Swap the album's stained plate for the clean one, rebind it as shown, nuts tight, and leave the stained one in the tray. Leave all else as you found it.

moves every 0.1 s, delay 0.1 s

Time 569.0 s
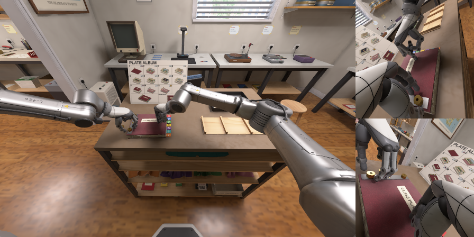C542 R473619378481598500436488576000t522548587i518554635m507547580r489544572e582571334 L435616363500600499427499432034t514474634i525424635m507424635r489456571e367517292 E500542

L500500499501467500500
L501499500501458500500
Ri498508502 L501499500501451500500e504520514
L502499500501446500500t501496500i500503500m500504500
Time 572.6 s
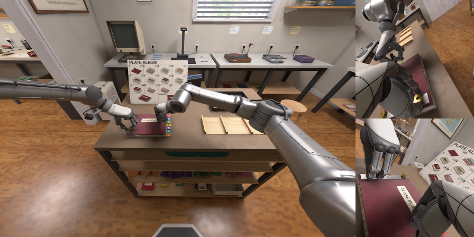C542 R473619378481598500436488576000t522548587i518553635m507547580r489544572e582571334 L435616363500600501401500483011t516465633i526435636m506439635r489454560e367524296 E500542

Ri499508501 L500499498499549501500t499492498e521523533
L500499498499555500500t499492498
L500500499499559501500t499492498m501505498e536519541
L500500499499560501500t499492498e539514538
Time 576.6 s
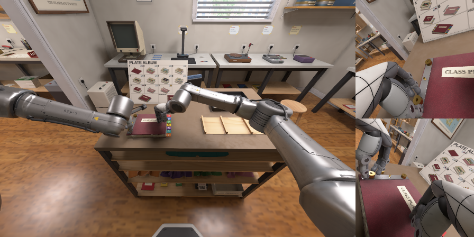C542 R473619378481598500436488576000t522548587i518554635m507547580r489544572e582571334 L435616363502600501575499434022t515469634i526432636m507430635r489457571e375534309 E500542

L502500498498465502500t500497500i500505500m500504500
Lt501496500i500505500m500505500
Lt500501500i500501500m500505500
Lm500505500
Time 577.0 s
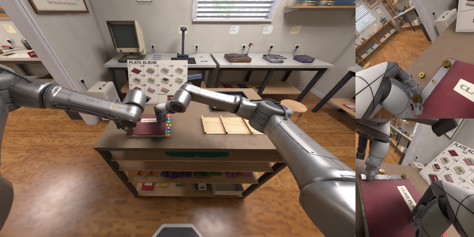C542 R473619378481598500436488576000t522548587i518554635m507547580r489544572e582571334 L435617362501600501595499470015t516467634i526436636m507435635r489457571e385534318 E500542

L501500499499506501500t500498500i499503499m500501500
L501499500500526500500t501493499i499505499m500502499
Ri498509502 L501499500500547500500t501489497i499508498m499503498r500500497e472497476
L500499499500557500500t501488496m499505497
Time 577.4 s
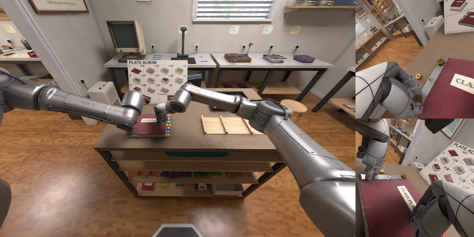C542 R473619378481598500436488576000t522548587i518554635m507547580r489544572e582571334 L435617363500600500586500448013t516466635i526437636m507436636r489457571e383534316 E500542

L501499499500560500500t501488496r500500497
L500499499501560499500t501488497i498507498m500506498r500500497e460497454
L500499499501561498500t501489497r500500497
L500498499500558499500t501489497r500500497
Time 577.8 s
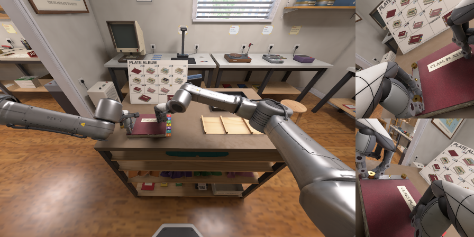C542 R473619378481598500436488576000t522548587i518555635m507547580r489544572e582571334 L435617363499600500518500402011t516465634i526438636m506437635r489457567e368533301 E500542

L500498499500555499500t500489497r500499497e485487472
Ri499508501 L500499499500550498500t500489497m500506497r500499497
Ri499507501 L500499499500543498500t500489497r500499497
L500498500501530498500t500489497i499508497r500499498e512473506
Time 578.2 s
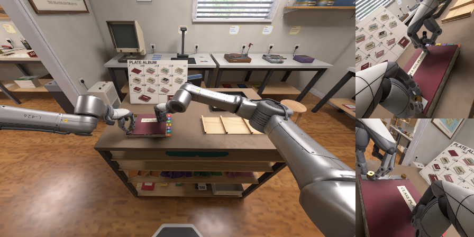C542 R473618378481598500436488576000t522548587i518555635m507547580r489544572e582571334 L435617362499600499445499416011t516464634i526438636m506437635r489456563e362527289 E500542

L501498500501519499500t500489497r500499498
L501499500500513500500t500489497r500499499
L501499500499512500500t500489497i498507498r500498499
L501499500499512500500t499492498i498505499m500504499e528468517
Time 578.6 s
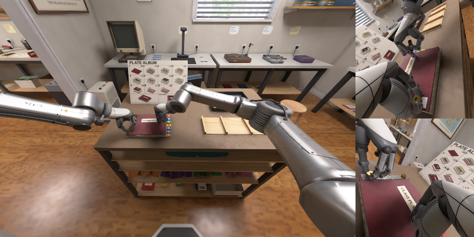C542 R473619378481598500436488576000t522548587i518554635m507547580r489544572e582571334 L435617362500600500424500435011t516465634i527439636m506437635r489454561e367518292 E500542

L500499501500513501500t499492498
Ri499508502 L501499500501517501500t500491497i498506497m500504498
L501499499500521501500t500489497i498508497m500505498
Ri499507501 L499499499499525500500t500487497
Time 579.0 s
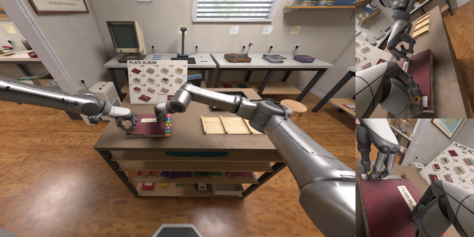C542 R472618378481598500436488576000t522548587i518555636m507547580r489544572e581571334 L435617363500600501412500453011t516466634i526438636m506437635r489453560e371513295 E500542

Ri499506501 L500498500499530500500t500488497
Ri499506501 L501498500499536500500t499489497
L501499500500542500500t499489496m500506497e511524524
Ri499506501 L501499500500549500500t499489496
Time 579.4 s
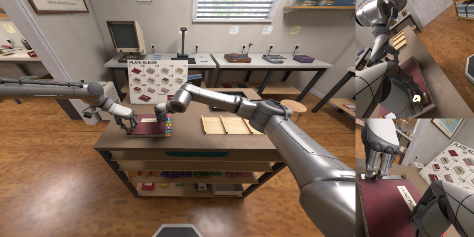C542 R473619378481598500436488576000t522548587i518554635m507547580r489544572e582571334 L435617363500600501400500496011t516465634i526438636m506437636r489453560e368527297 E500542

Ri499506501 L501499500499556501500t499489496e529521538
L501499500499559501500t499489497m500505498
L501499500499560501500t499489497e539516539
L501499500500560501500t499488497
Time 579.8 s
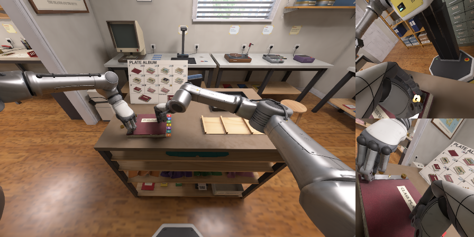C542 R473619378481598500436488576000t522548587i518554635m507547580r489544572e582571334 L435617362501600501427500568011t516465634i526438636m506437635r489453560e377535310 E500542

Ri499507501 L501499500500561502500t499488497e540505531
L501500499500561502500t499488497e537498525
L501500499500559502500t499490497i499506498m500504498
Ri499507501 L501499500500540502500t500496499i499503499m500502499
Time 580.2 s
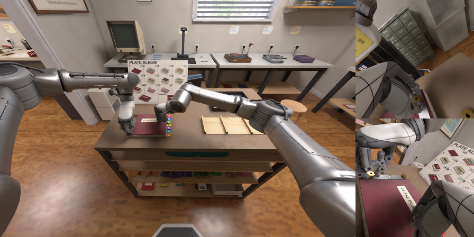C542 R473619378481598500436488576000t522548587i518554635m507547580r489544572e582571334 L435617362502600501504499600011t516465634i526438636m506437635r489453560e391536322 E500542

Ri499507501 L501499500500514502500t500500499i500499500m500499500
Ri499507501 L501499499500482502500t500501500
Ri499508501 L500498499500456501500t500501500i500499500m500499500e488501493
L499498500500443500500t500501500m500499500
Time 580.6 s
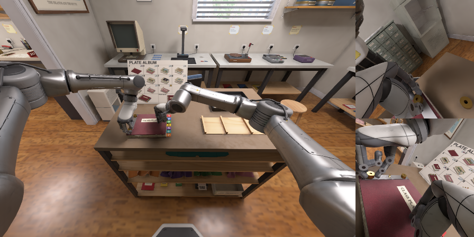C542 R473619378481598500436488576000t522548587i518554635m507547580r489544572e582571334 L435617362500600500509500600015t516467634i527436636m506436636r489453560e393537324 E500542

L499499500500439500500t500502500i499499500m500497500e472496480
L499499500500439500500t499505500i499494499m500494500r500501502
L499499500500439499500t499508500i500487499m500491500r500503506e465491469
L499499499500439499500i499487499m500491500r500503507
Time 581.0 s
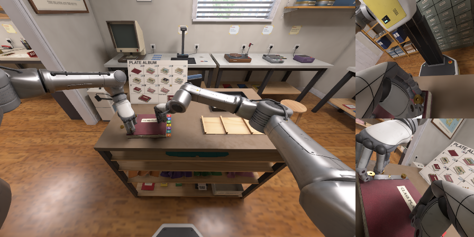C542 R473619378481598500436488576000t522548587i518554635m507547580r489544572e582571334 L435617362499600500431499572022t515470634i526432636m506432636r489454561e383535316 E500542

L499498499500440499500t500503500i500493500r500502507e469483464
L500498499501446499500i500499500r500501505
L500498499501454499500i500502500r500500504
L501499499501462499500e491480480
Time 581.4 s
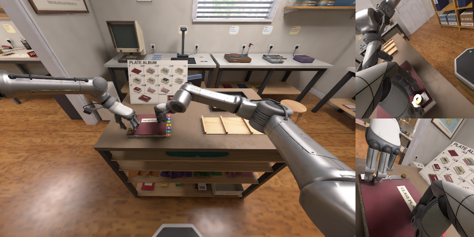C542 R473619378482598500436488576000t522548587i518554635m507547580r489544572e582571334 L435616363499600499400499500035t514475634i526423635m506424636r489457570e371527302 E500542

Ri498508501 L500500499501467499500
L500500499501472500500e507471494
L500500499501475500500e513469499
L501499500501478500500e513473500
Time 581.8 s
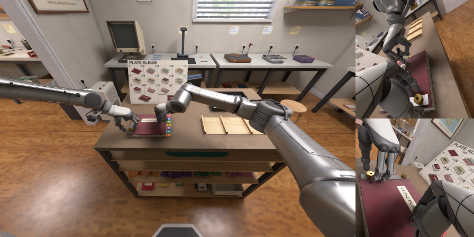C542 R473619378482598500436488576000t522548587i518554635m507547580r489544572e582571334 L435616363500600499409500459035t514475634i525424635m506424636r489456571e369518295 E500542

L502499498501483500500e501493496
L503499496500487500500
Ri498508501 L501500497500487500500
L500500499501486500500
